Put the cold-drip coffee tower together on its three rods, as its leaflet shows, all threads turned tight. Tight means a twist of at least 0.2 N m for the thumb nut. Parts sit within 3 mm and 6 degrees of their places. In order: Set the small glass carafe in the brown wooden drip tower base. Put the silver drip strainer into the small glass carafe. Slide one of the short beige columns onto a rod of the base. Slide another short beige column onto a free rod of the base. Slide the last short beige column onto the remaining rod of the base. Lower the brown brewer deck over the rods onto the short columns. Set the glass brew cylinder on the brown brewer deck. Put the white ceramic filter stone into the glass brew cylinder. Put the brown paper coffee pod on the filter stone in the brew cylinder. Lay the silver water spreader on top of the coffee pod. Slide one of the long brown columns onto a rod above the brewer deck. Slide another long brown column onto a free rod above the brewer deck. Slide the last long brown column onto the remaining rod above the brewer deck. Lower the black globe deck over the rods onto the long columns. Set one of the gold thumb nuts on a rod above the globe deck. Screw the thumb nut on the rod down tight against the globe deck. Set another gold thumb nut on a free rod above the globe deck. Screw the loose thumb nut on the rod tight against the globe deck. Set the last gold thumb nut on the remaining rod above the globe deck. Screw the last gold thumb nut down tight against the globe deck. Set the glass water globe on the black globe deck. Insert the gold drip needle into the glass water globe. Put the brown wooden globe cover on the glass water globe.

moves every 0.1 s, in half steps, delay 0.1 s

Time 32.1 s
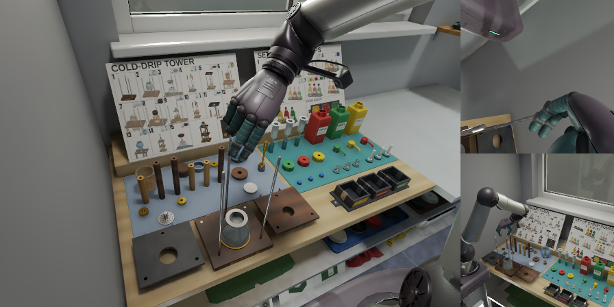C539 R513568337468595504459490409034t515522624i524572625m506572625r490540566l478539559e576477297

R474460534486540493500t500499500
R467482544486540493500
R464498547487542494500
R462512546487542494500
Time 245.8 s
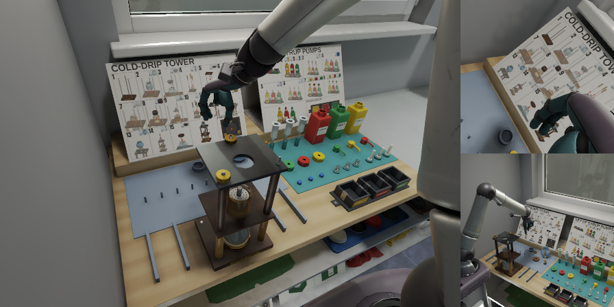C539 R499586388500600499422501562043t515518624i524576625m506576625r490540566l479539559e545480305

R494608568503522499500
R496614558502514501500
R498618550502508501500
R500618538
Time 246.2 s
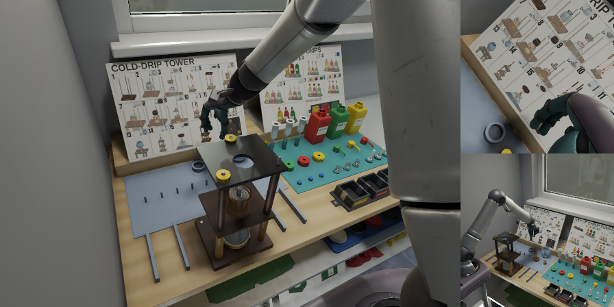C539 R498606400500600499429501571043t515518624i524576625m506576625r490540566l479539559e541493320

R499614529
R500600518
R502584510
R501564503
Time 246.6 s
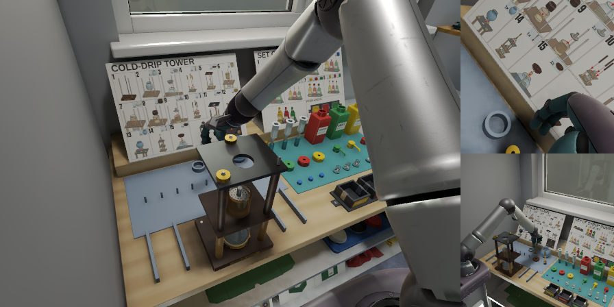C539 R497625406500600499430501571043t515518624i524576625m506576625r490540566l479539559e543507333

R500544500
R500524500
R501510498
hold
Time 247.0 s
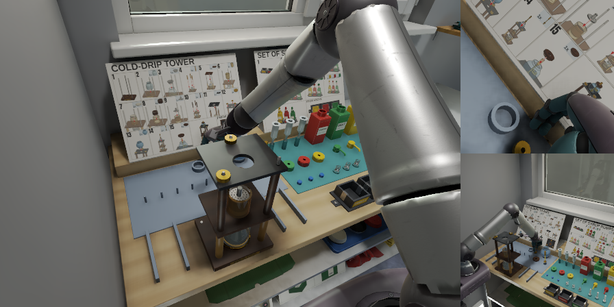C539 R497633406500600500430500571043t515518624i524576625m506576625r490540566l479539559e546515337

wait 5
R500498500
hold
hold
hold
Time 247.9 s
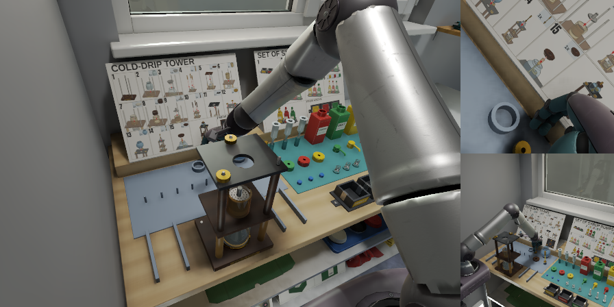C539 R497633406500600500430500571043t515518624i524576625m506576625r490540566l479539559e546515337

R501516498t500503500i500496500m500497500
R501532498t500505500i500495500m500495500
R502538496i500495500
R502532496t500504500i500495500m500495500
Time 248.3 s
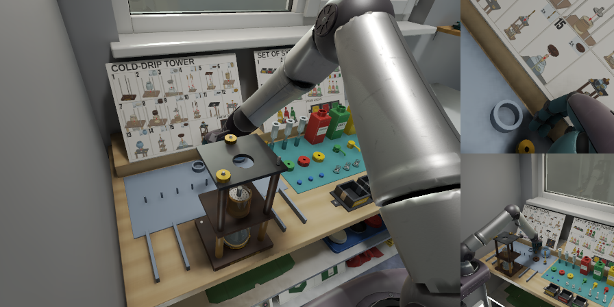C539 R497637406500600500430500571036t515521624i524572625m506573625r490540566l479539559e547517338

R503518499t500503500i500495500m500495500
Rt500503500i500495500m500495500
Rt500503500i500495500m500495500
Rt500504500i500495500m500495500
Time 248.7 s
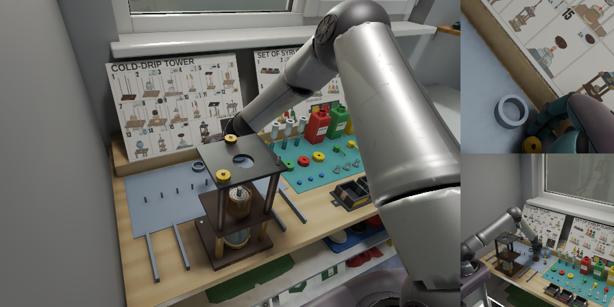C539 R497640406500600500430500571027t515525624i524566626m506567625r490540566l479539559e548521340

Rt500504500i500494500m500495500
Rt500504500i500494500m500495500
Rt500501500i500499500m500499500
Rt501509498i499497499m500497499r500500499l500500499
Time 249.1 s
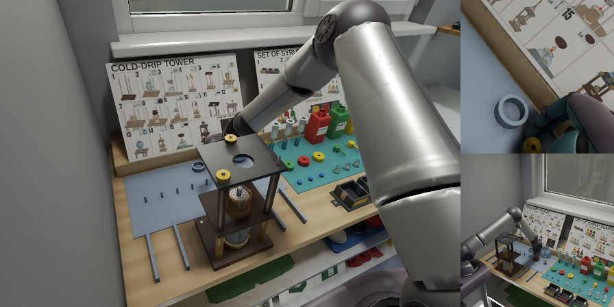C539 R497640406500600500430500571020t515526625i524561626m506562626r490540566l479539559e548521340

Rt502517495i498494497m499494497r500500497l500500497
R501496498t502521494i498491497m499492496
R501478498t502519494i499491497r500500497l501500497
R501454498500496500500t501519494i499489497m500490496r500500497
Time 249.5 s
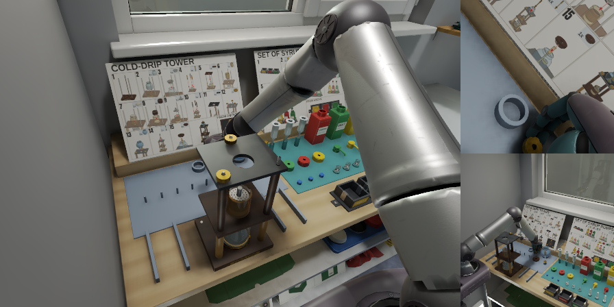C539 R497640406500600500430500571017t516529624i523561625m506562625r490540563l479539557e548521340

R501426498500486500500r500500497l500500498
R501408498500474500500r500500497l500500498e488444470
R503398499500464500500e492446470
R501394498500458500500t502519494r500501497l500501498
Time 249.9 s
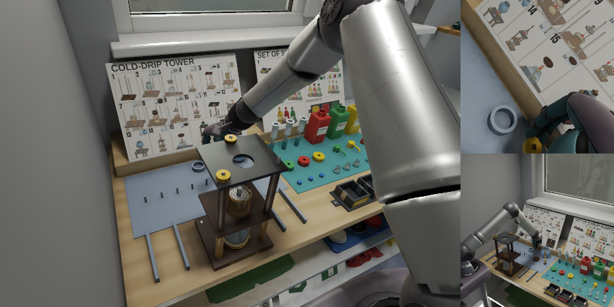C539 R497627406500600500423500564017t515529624i524560626m506562625r491540560l479540554e547513336

R501392498500456500500
R503392495500456500500
R511398483500458500500i498490496r499501499l500501499
R517406464500458500500
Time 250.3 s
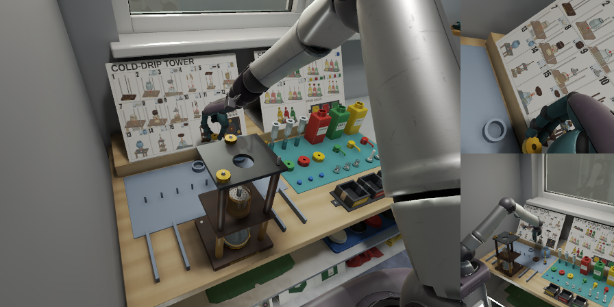C539 R497608406500600501409500541017t515529624i524560626m506562625r491541557l479541552e548504331

R525414448497458501500
R531422435497456501500r500501499l500501499
R532428429498456499500
R534432425500456500500
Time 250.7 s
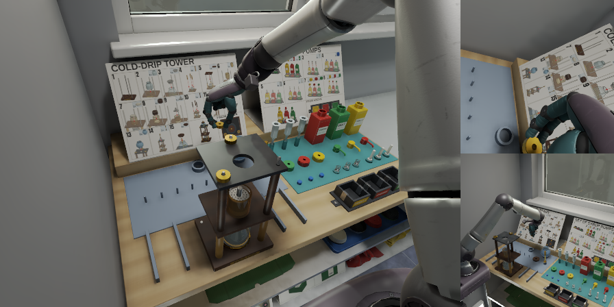C539 R502594397500600500401500516017t515529624i524560625m506562625r490542556l478542551e553496325

R536434422500456500500e519456456
R537438420497456501500
R537438420497456501500
R537440420498458499500
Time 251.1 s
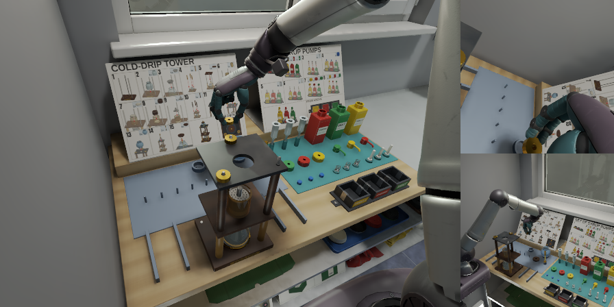C539 R508582383500600501401500489017t515529624i524560625m506562625r490542556l478542551e557488317

R537440418500458500500
R538442416500456500500
R538444416498456499500
R537444418498456499500
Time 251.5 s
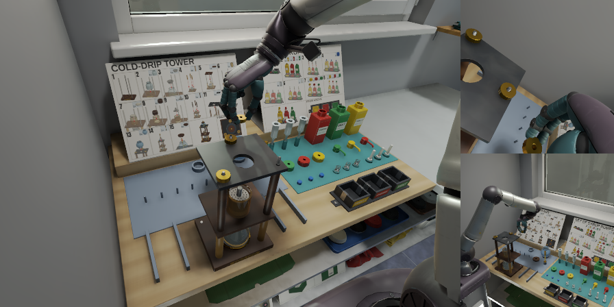C539 R514571369500600501407500463017t515529624i524560625m506562625r490542556l478542551e560481308

R536444417498456499500
R537446415497456501500
R539448415498456499500
R539450415498458499500
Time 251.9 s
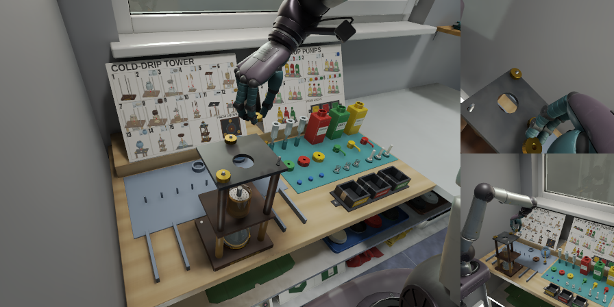C539 R520563356500600501418501442017t515529624i524560625m506562625r490542556l478542551e562475298

R541454411500458500500
R538466412499458502500
R534496425498458499500
R524528445498460499500
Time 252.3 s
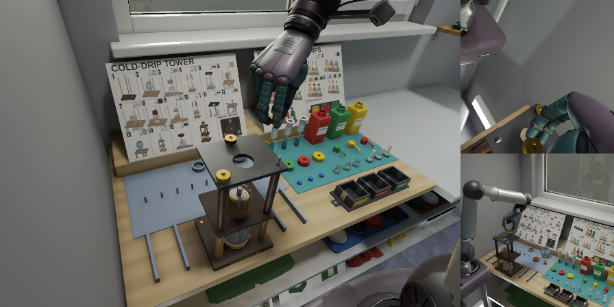C539 R528554339500600501439501421017t515529624i524560625m506562625r490542556l478542551e561471285

R515550469498466499500
R507556486498472499500
R502548496500480500500
R501536498
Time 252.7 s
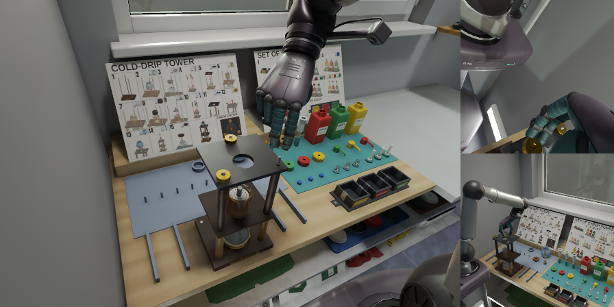C539 R530563334500600500456500410017t515529624i524560625m506562625r490542556l478542551e561471285

R501520498
Rt503520494r500501500
hold
hold
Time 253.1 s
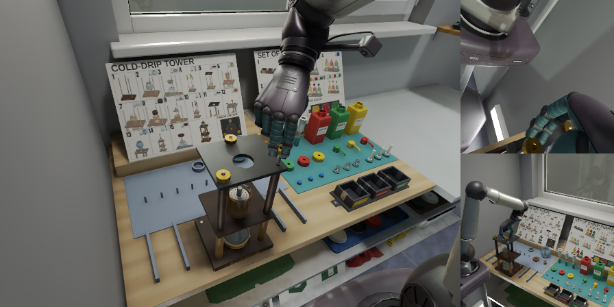C539 R530566334500600500459500409017t515529624i524560625m506562625r490543556l478542551e562472288

R503504499
R504510497499500502500
R504516497
R503516499
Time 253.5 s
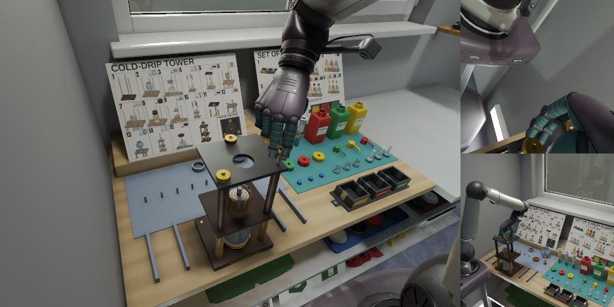C539 R530567334500600500459500409017t515529624i524560625m506562625r490543556l478542551e562472289

R503518499502500501500
R501520498
R502518496
R501514498
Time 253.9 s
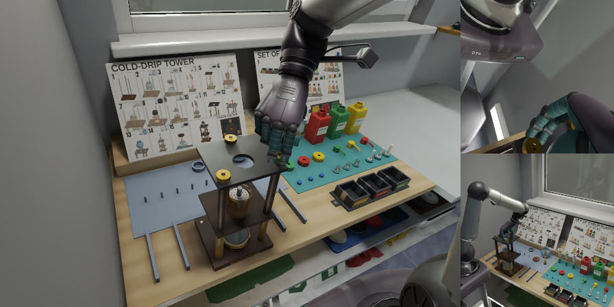C539 R530571334499600500459500409017t515529624i524560625m506562625r490543556l478542551e562472290

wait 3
Rt501510497i499495498m500495498
Rt500501500i500499500m500499500
Rt500498500i500502500m500502500
Rt500496500i500504500m500504500
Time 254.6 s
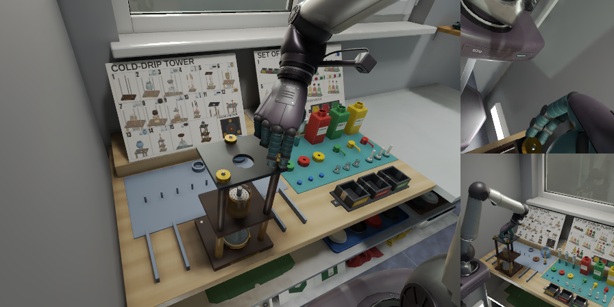C539 R530572334499600501459500409019t515527624i525561625m506562625r490543556l478542551e562473291

Rt500491500i501513500m500512500r500499502l500499501
Rt500491500i500512500r500500504l501498505
Rt500496500i499508500m500506500r500499504l500499503
Rt500501500i499502500r500497504l501498505
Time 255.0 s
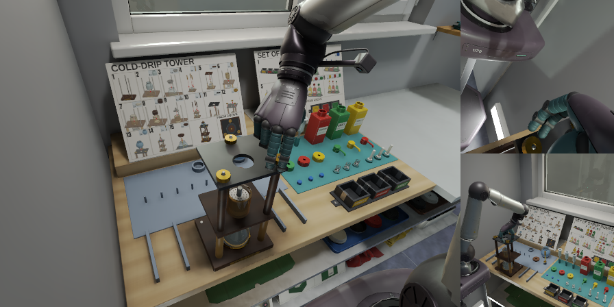C539 R530572334499600501459500409039t515519624i525573625m506573625r490542559l478541554e562473291

Rt500502500r500498504l500499504
Rr500498503
Rr500500502l500500502
Rr500500502
Rl501500501
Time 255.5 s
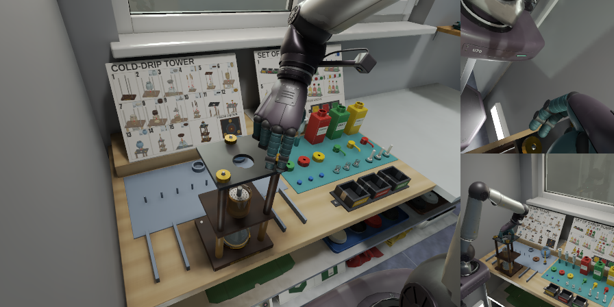C539 R530572334499600501459500409038t515520624i524574625m507573625r490540565l478539559e562473291

Rr500500502
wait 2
Rl500499497
hold
Rl500499497
Rl500499497
